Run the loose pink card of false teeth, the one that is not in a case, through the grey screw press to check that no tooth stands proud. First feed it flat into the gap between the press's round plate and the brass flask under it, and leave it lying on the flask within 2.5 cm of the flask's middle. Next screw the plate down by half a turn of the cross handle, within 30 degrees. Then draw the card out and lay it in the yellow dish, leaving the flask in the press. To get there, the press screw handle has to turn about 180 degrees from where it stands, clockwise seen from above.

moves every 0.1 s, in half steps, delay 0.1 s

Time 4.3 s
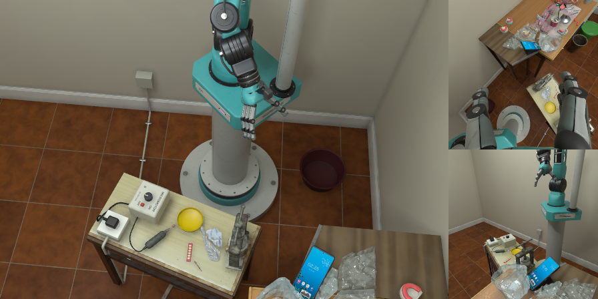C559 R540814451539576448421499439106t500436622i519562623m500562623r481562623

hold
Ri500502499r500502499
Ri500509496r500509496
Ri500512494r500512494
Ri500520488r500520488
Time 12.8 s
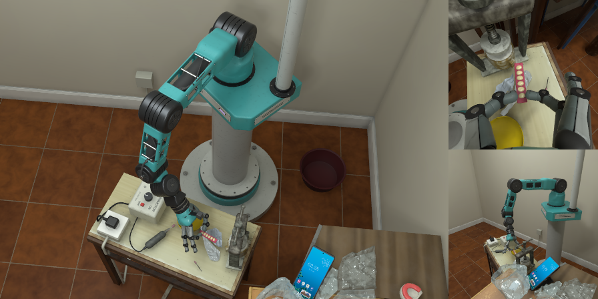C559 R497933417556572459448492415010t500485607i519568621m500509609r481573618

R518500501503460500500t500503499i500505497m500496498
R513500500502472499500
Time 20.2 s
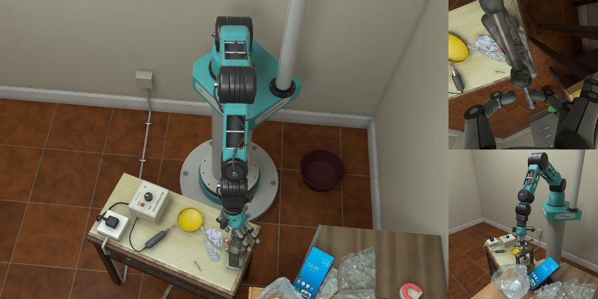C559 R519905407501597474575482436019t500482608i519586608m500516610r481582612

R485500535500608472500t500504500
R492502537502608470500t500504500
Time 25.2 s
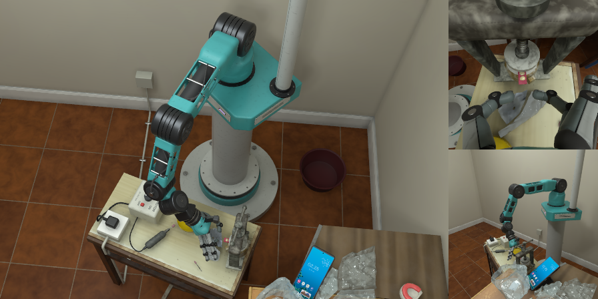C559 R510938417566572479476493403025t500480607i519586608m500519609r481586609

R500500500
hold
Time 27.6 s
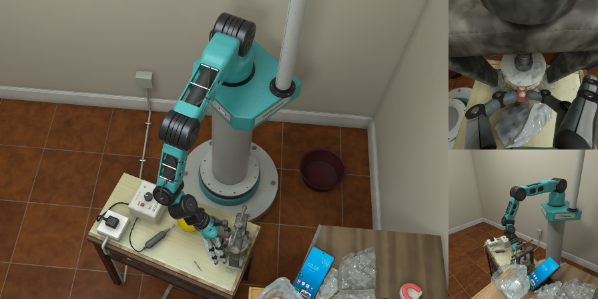C559 R517942415566572479476493403011t500485607i519584610m500511609r481584610

Ri500495504r500495504
Rt500503499i500495504m500495498r500495504
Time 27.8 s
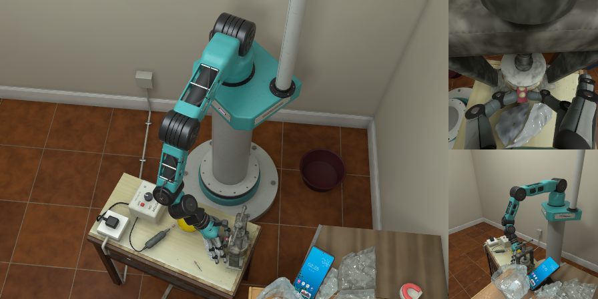C559 R517942415566572479476493403011t500485607i519581613m500511608r481581613

Rt500501500i500494504m500497499r500494504
R496498501i500497502r500498501
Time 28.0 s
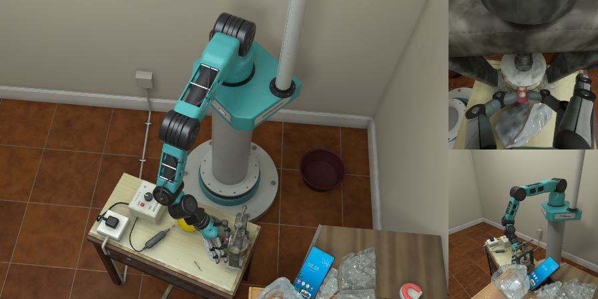C559 R517942415566572479476493403011t500485607i519579615m500511609r481578615

R485496504i500499500
R469494507t500502499i500499500r500500499
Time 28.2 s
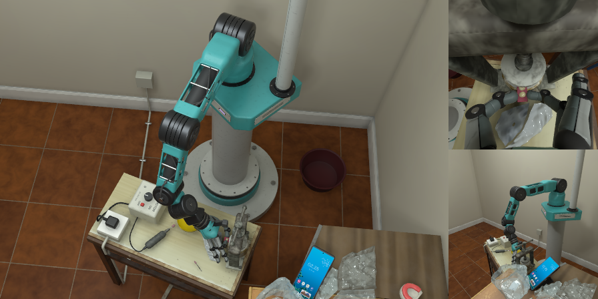C559 R517942415566572479476493403011t500485607i519575617m500511609r481575617

R455496511
R443498512
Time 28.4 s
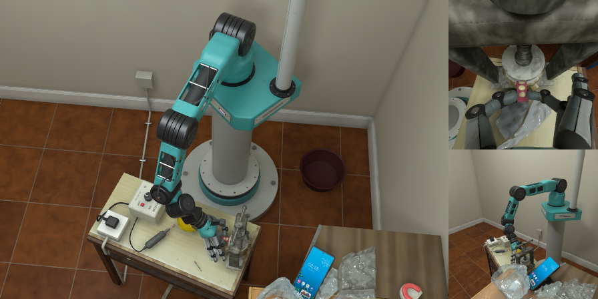C559 R514941416566572479476493403012t500485608i519575617m500511609r481576616

R437500514
R435500521i500501499r500501500
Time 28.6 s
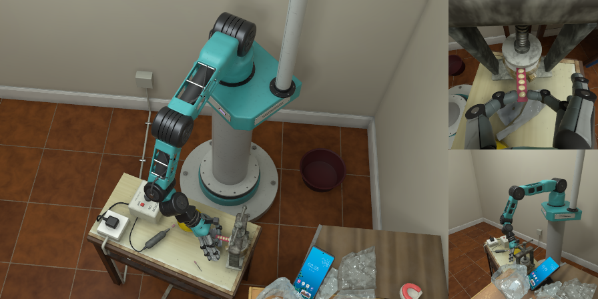C559 R508941417566572478476493403012t500485608i519574617m500511609r481575616

R432500534501500502500
R432502549504498505500
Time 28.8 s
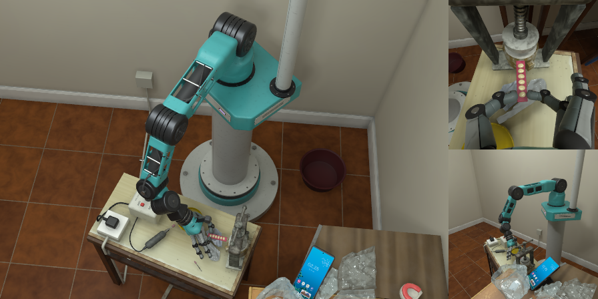C559 R502941419566572478476493403012t500485607i519574617m500511609r481575616

R434504565508498507500
R441510573509498508500
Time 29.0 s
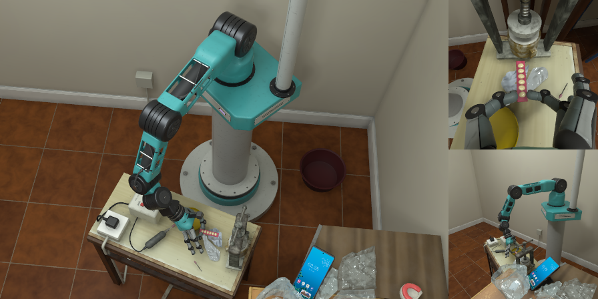C559 R494941424565573479476494403012t500485607i519575616m500511609r481576616

R446516567508498507500
R454518552507498505500
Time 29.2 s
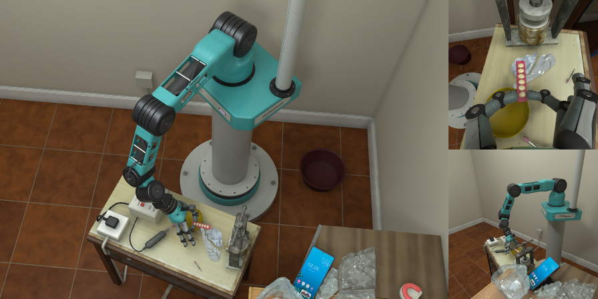C559 R488942431563575482477496403012t500485607i519575616m500511609r481576616

R468514536
R482508522502500503500
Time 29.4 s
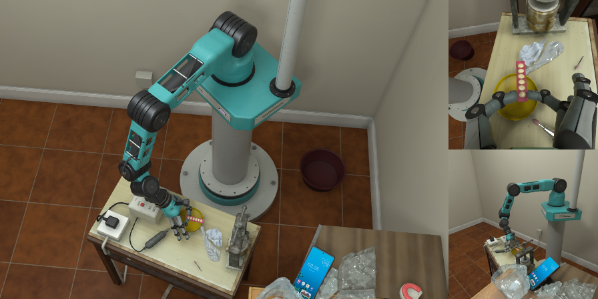C559 R483944437562577484477498403012t500485607i519575616m500511609r481576616

R490506510
R495502504
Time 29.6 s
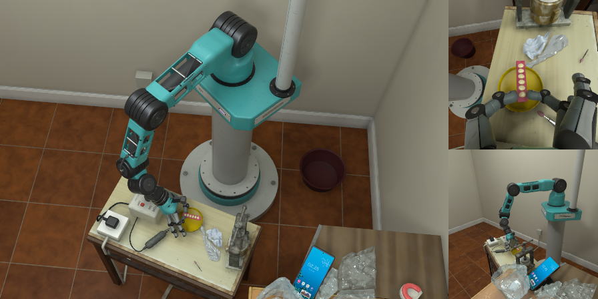C559 R481945440561577484478498403012t500485607i519575616m500511609r481576616

hold
R500500500
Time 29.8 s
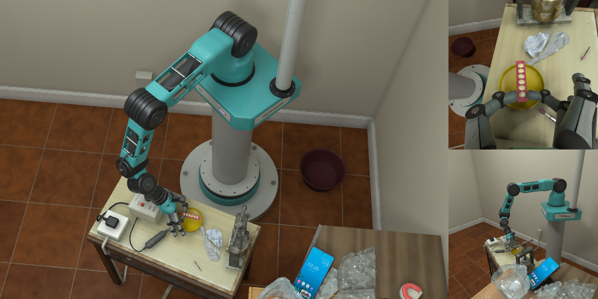C559 R480945440561578485478498403012t500485607i519575616m500511609r481576616

hold
hold
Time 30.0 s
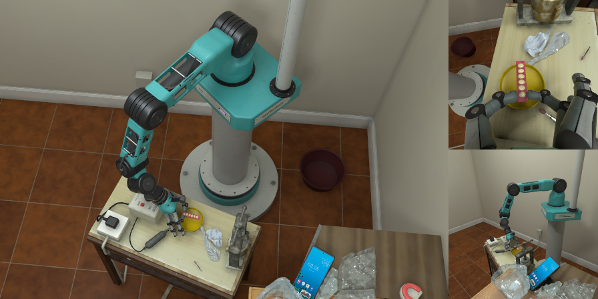C559 R480945440561578485477498403012t500485607i519575616m500511609r481576616

R500514503500500503500
R500526503501500507500
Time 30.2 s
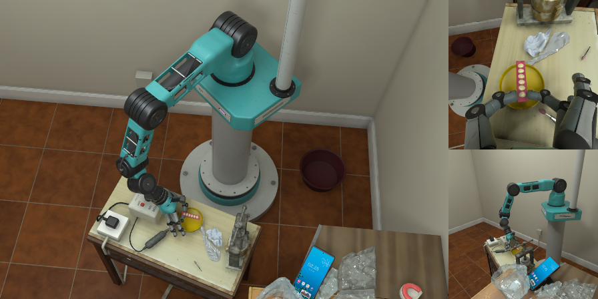C559 R480945440561578485478498403012t500485607i519575616m500511609r481576616

R501534504502500509500
R500530503502500506500
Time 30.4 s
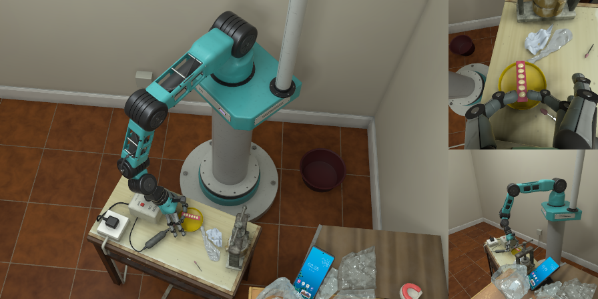C559 R480948440559579485477498403012t500485607i519575616m500511609r481576616

R501528502
R500522500t500501500m500497499
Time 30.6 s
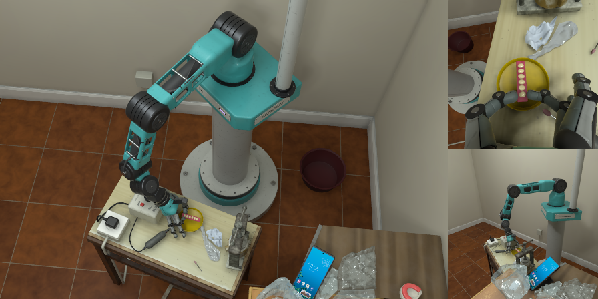C559 R480951441557581485478498403012t500485607i519575616m500511609r481576616

R500512500m500499500
R500506500t500499500m500501500
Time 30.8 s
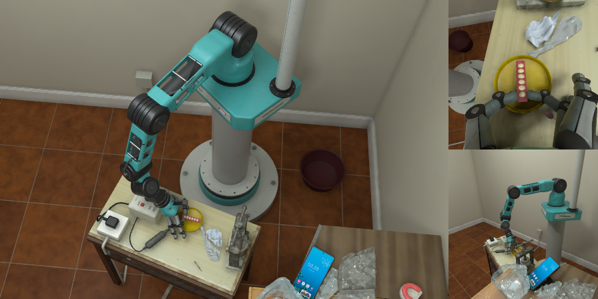C559 R480954441557581486478498403012t500485608i519575616m500511609r481576616

hold
Rt500499500
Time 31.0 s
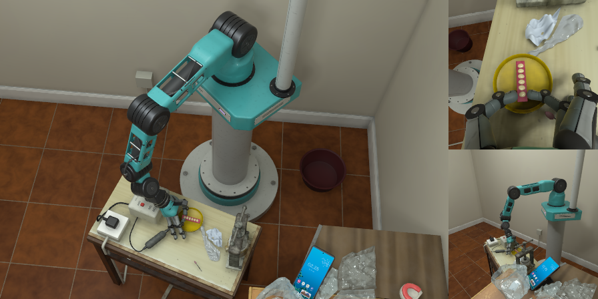C559 R480954441557581485478498403013t500485608i519575616m500512610r481576616

Rt500498500m500501500
Rt500496500m500503500
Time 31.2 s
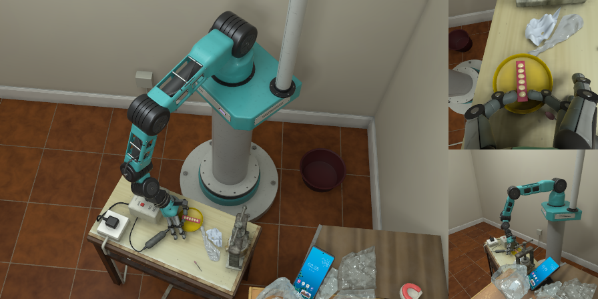C559 R480955441557581485478498403014t500484608i519575616m500512610r481576616

Rt500496500m500504500
Rt500497500
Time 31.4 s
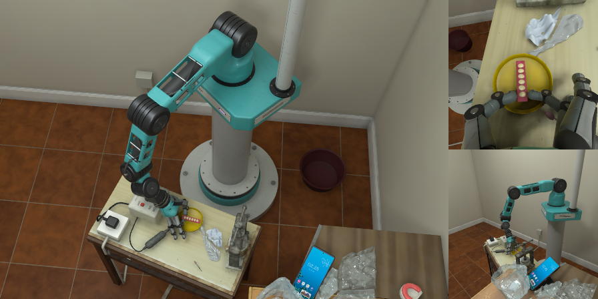C559 R480955441557581485478498403016t500483608i519575616m500513610r481576616

Rt500499500
hold
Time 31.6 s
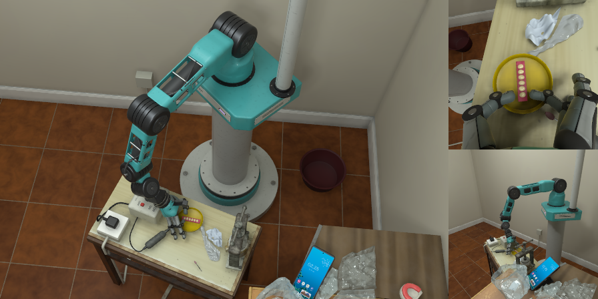C559 R480955441557581485478498403020t500481608i519575616m500516610r481576616

hold
hold
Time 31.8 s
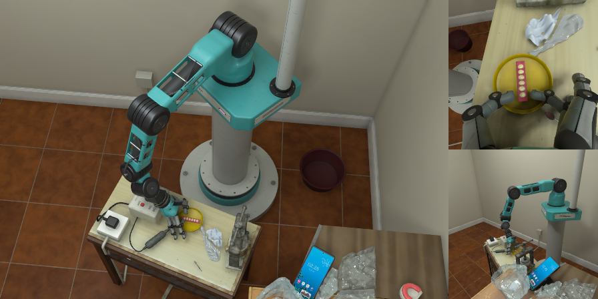C559 R480955441557581485478498403021t500480608i519575616m500516610r481576616

hold
R500480500
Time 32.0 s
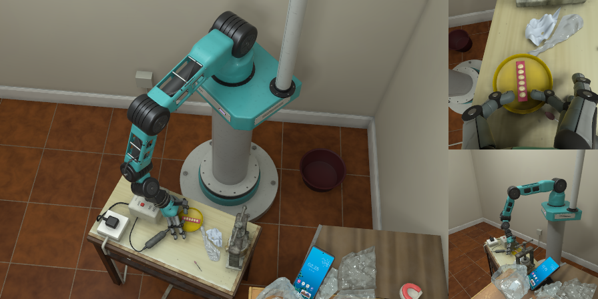C559 R480955441557581485478498403021t500480608i519575616m500516610r481576616

R501458502
R502438509500506497500t500498500i500505497m500503500r500505497
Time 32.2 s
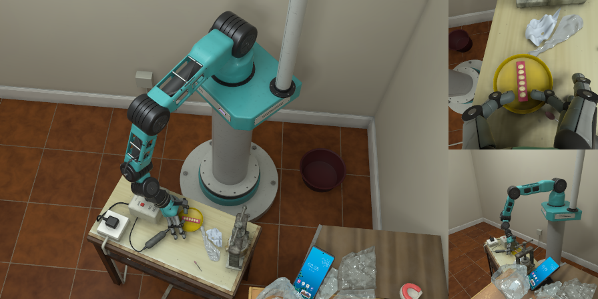C559 R480953441557581485477498403021t500480608i519575616m500516610r481576616

R508428519499512493500t500500501i500506496m500502499r500507495
R511416530498516488500t500497500i500507496m500505499r500508494
